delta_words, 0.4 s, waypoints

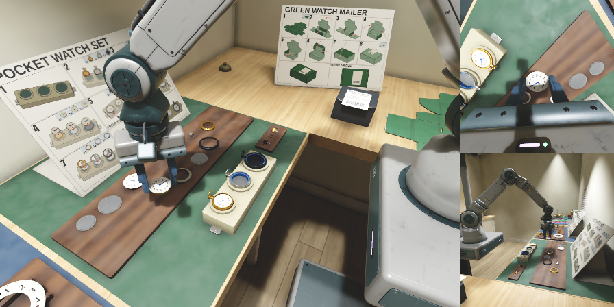R -133 376 362, -1 100 0, -94 -1 -33, 42. Base. Camera 468, 1 64 77, 100 -2 0

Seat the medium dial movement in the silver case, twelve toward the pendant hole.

R right 108 away 41 ccw 28 close 3 B500500500
